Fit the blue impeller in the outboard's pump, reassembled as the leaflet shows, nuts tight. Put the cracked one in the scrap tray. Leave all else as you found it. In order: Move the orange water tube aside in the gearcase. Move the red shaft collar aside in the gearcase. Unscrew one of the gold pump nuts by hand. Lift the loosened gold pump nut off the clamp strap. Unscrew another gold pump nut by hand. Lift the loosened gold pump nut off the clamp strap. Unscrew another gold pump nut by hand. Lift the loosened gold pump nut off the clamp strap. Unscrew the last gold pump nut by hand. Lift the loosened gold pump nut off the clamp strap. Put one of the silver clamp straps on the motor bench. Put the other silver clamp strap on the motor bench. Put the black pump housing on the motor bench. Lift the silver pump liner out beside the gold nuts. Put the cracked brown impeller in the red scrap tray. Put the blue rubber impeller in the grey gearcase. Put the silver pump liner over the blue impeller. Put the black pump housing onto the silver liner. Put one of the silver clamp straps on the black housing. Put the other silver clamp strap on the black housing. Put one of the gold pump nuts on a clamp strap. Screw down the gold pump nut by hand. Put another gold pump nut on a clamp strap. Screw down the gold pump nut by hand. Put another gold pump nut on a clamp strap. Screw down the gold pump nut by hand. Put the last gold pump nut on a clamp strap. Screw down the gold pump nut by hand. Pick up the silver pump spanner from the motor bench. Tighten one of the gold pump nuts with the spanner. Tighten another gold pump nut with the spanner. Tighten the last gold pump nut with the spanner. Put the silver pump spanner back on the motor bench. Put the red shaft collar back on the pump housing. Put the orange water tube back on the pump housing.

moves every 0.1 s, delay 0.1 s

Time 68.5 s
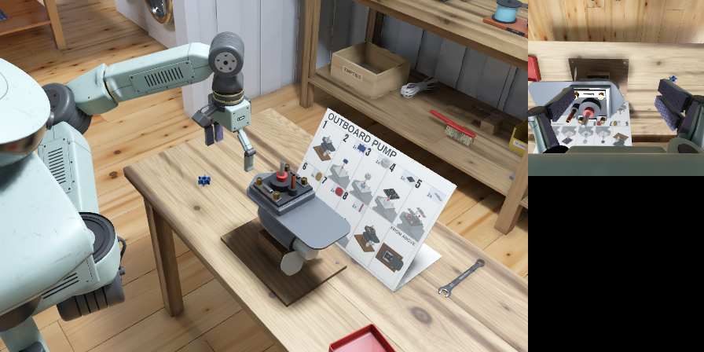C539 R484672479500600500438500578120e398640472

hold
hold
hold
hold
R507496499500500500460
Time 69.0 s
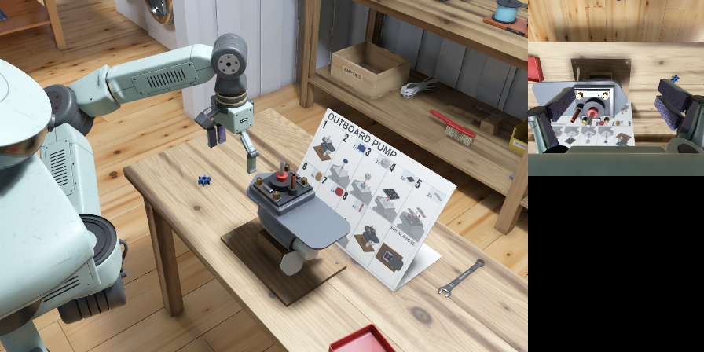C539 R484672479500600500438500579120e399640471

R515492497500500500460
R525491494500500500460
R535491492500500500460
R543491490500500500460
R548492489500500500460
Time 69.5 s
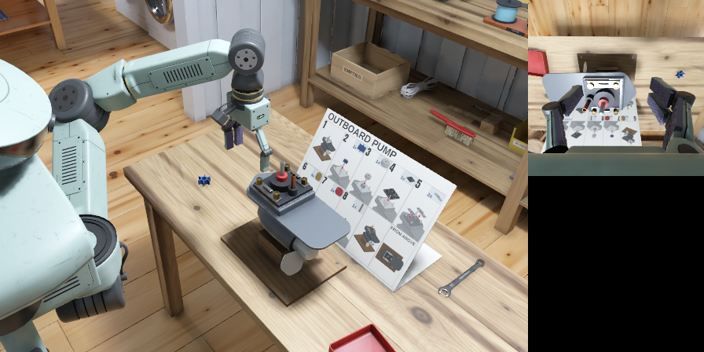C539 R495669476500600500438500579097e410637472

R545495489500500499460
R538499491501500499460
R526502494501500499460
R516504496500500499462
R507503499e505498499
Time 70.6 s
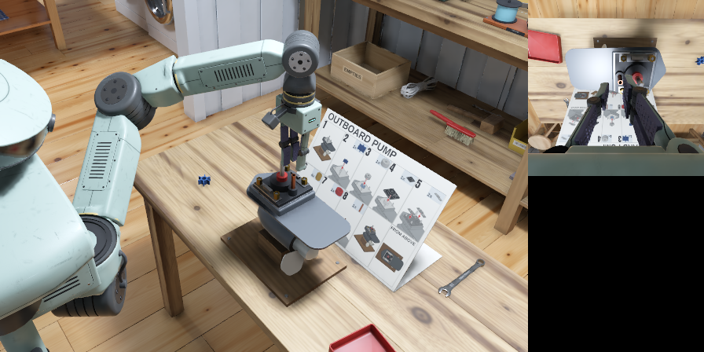C539 R518667471500600500438500579023e432633472

hold
R500500501
hold
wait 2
R499506503
R499513506
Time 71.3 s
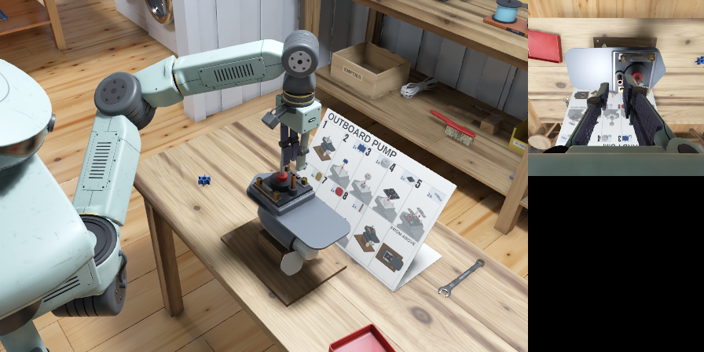C539 R518668471500600500438500579023e432633472

R500515506500500501500
R500514504
R500516501
R499519500
R499518500
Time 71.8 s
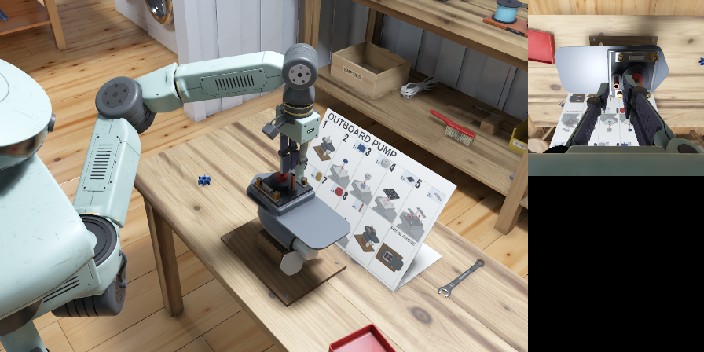C539 R518675473499600500438500579023e431637474

R500513500
R501506500
R500502500
hold
R500500500501500500477
hold
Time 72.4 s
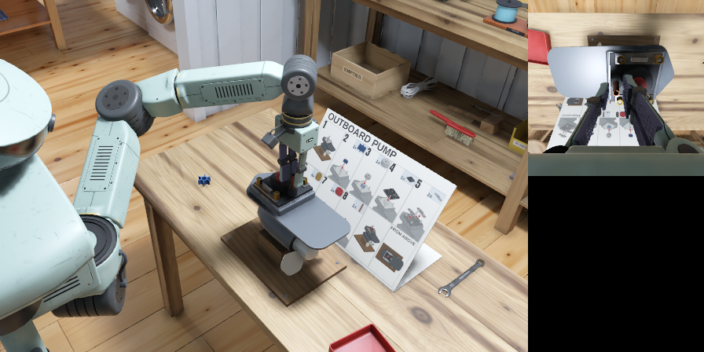C539 R518681473499600500438500579023e430640475

hold
hold
hold
hold
hold
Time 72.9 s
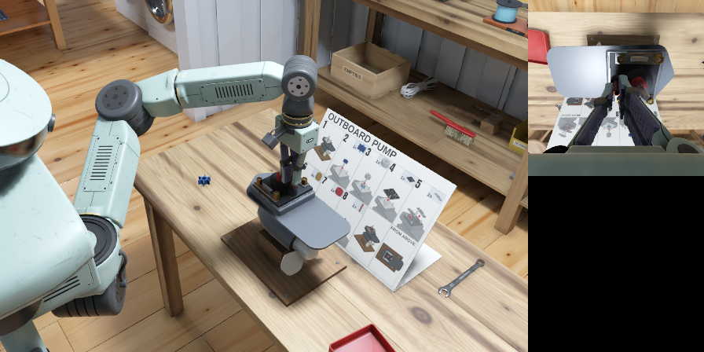C539 R518681473499600501438499579007e430639475

hold
hold
hold
R500491500
R499482500499500499500
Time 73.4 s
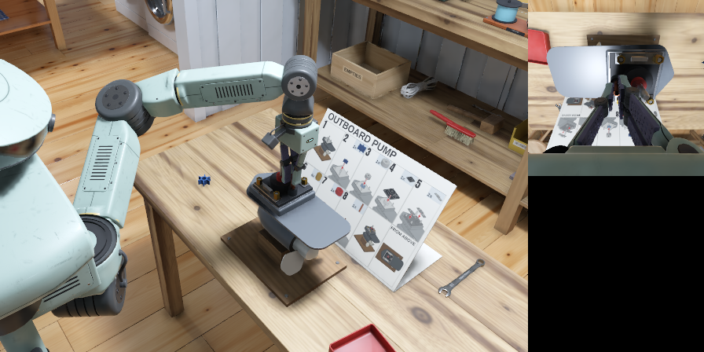C539 R518681473499600501438499579006e430639475

R497477500
R493477501
R484480502
R474486505
R467493513e471498498
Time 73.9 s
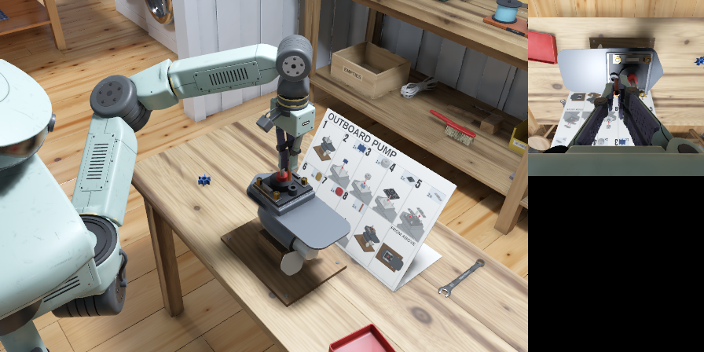C539 R514670474500600500438500579006e428635473

R467501521e471502500
R476510529
R484519536
R493527536
R500531532
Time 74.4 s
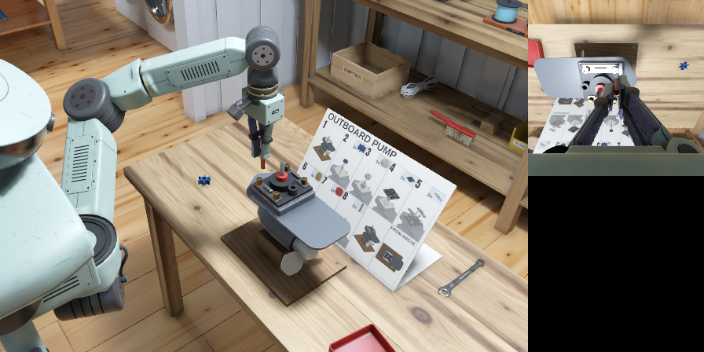C539 R500672486500600499438501579006e414639474

R503531521
R503528511
R501519504
R500511501
R500505500
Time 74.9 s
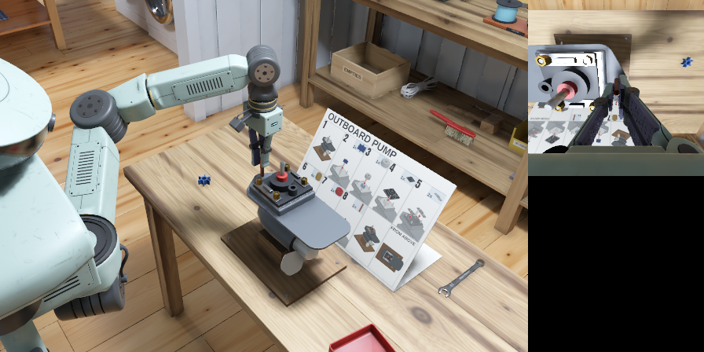C539 R500687496500600500438500579006e414647478

hold
hold
hold
R500500500500500500517
hold
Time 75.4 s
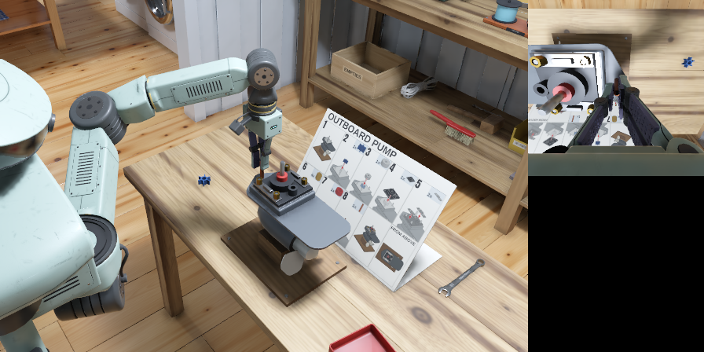C539 R500689496500600500438500579006e414648478

hold
hold
hold
hold
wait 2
R500490500
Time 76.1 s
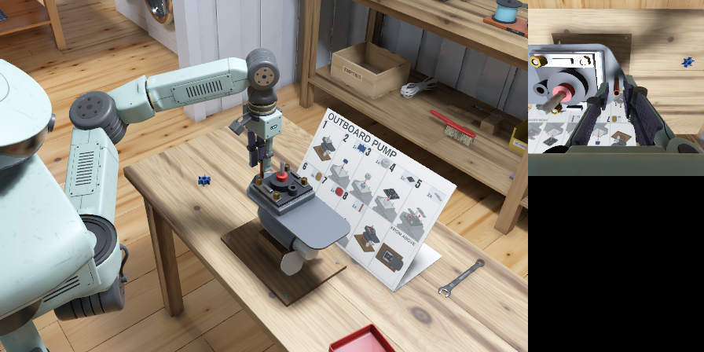C539 R500689496500600500438500579023e414648478

R501481500500499500500
R501476499500491500500
R501476498500480500519
R503475496500466500500e506476490
R506474492500455501500e507471486
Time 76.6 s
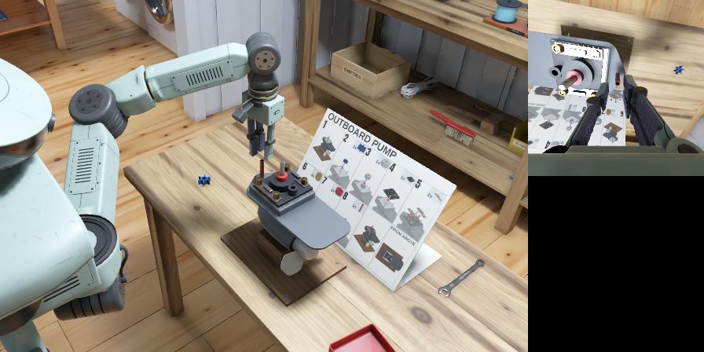C539 R501678496500600500423500563024e416643476

R510477487500450501500e510480490
R513480483500446500500e513487494
R516485480500446500500e514495498
R517491478500447500500e514496498
R516501480500449500500e512501501
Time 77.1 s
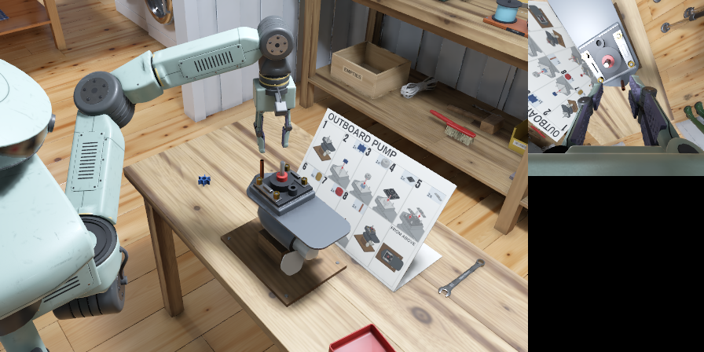C539 R507667487500600500404500473042e422633472

R512510485500456500500e507503502
R507518491500470500500e502509505
R502523496500484500500e499517509
R500521499500493500500e498516508
R500516501
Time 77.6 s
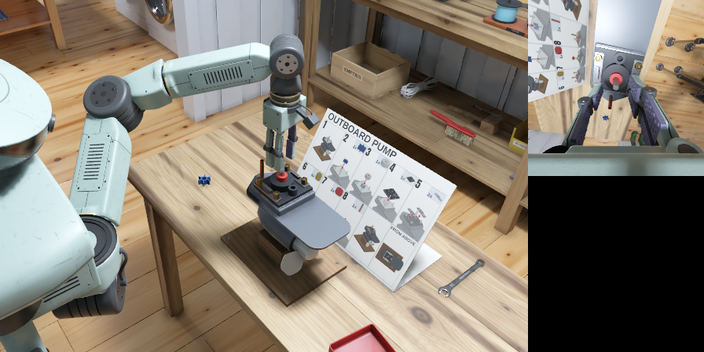C539 R512675482500600500435500424042e425636474

R500508500
hold
R500500500
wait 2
R500508500
R500515500
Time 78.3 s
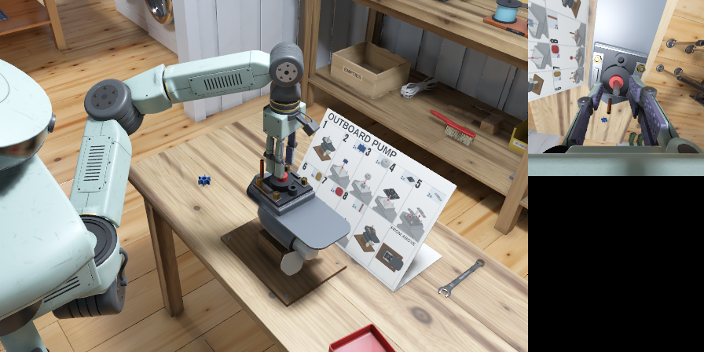C539 R512678482500600500436500423042e425639475

R500516500
R500513500
R500507500
hold
R500500500500500499500
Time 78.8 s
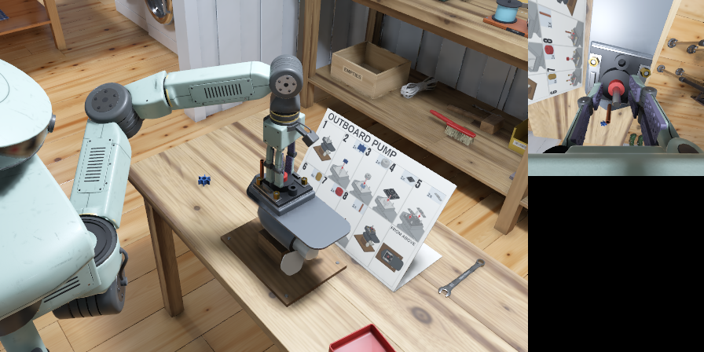C539 R512685482499600500436500424042e424642476

R500500500500500499470
hold
hold
hold
hold
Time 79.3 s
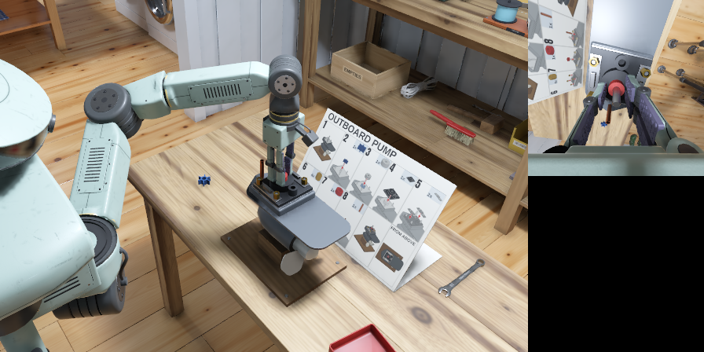C539 R512685482500600500436500424026e423642476

hold
hold
hold
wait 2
R500490500
R500479500
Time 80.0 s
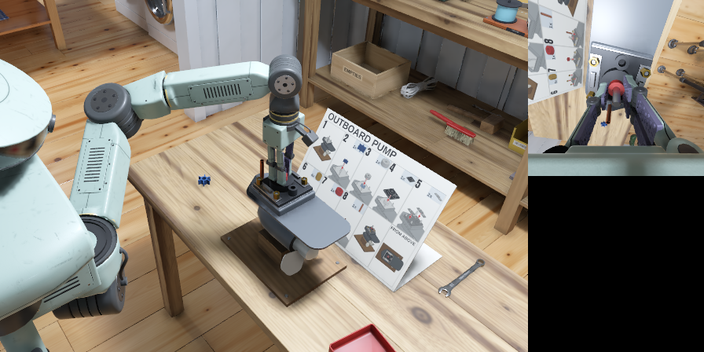C539 R512684482500600500436500424023e423642476

R500471499
R500468499499499501500
R502469498500493501500
R505474494500485500500
R511485486500478500500
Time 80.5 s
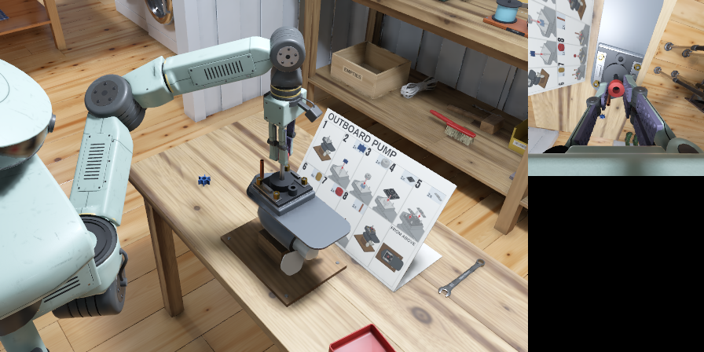C539 R512668481500600500441500419023e426635473

R517497477500472500500e515496497
R524510469500464500500e520504501
R528521464500456500500e524507502
R530529461500449500500e525502498
R530534460500446500500e524499495
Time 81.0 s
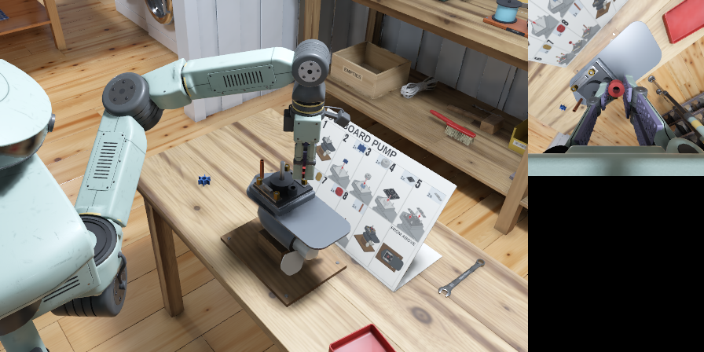C539 R524672466500600500505500400023e436633471

R527537463500447499500e527515502
R524538467500450499500e529531508
R518535477499459499500e522528507
R512529485499469499500e513515503
R505521492500482499500e506508502
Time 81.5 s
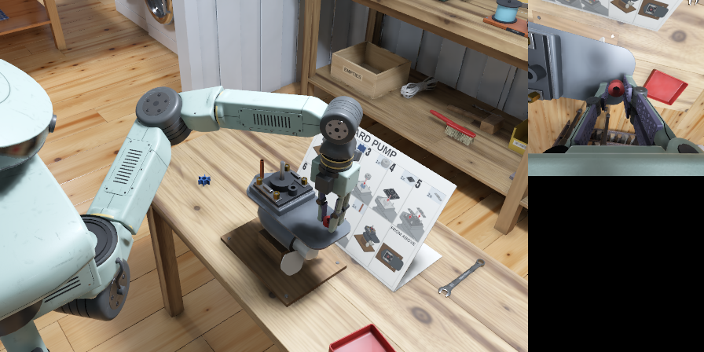C539 R537692449500600500581500441023e450642472

R501514497500493500500
R500508500
hold
hold
R500500500500500500518
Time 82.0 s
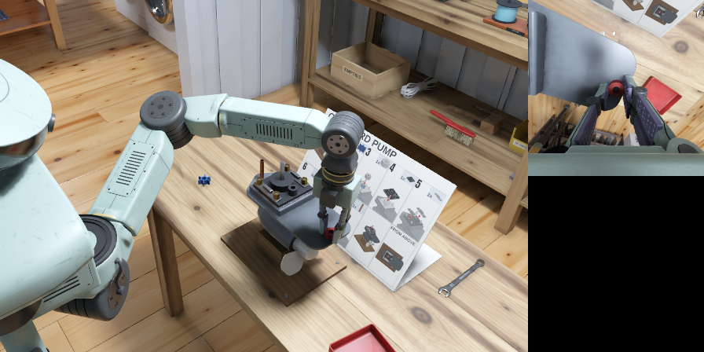C539 R538697447500600500587500450023e452645473

hold
hold
hold
hold
hold
